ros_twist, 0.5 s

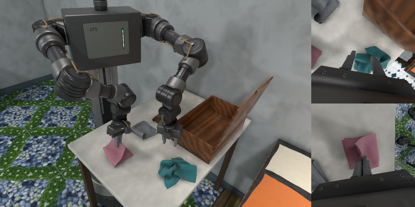R 405 -66 71, 10 -17 -98, 37 -91 20, 3. L 535 160 111, -5 12 -99, 73 68 5, 45. Base. Camera 1117 -230 822, -73 38 -57, 44 90 4

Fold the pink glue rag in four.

right_twist: {linear: {x: -0.016, y: 0.048, z: -0.060}, angular: {x: -0.20, y: -0.16, z: -0.01}}
right_gripper: {position: 0.000}
left_twist: {linear: {x: 0.000, y: 0.000, z: 0.000}, angular: {x: 0.00, y: 0.00, z: 0.00}}
left_gripper: {position: 0.045}
cmd_vel: {linear: {x: 0.000, y: 0.000}, angular: {z: 0.000}}
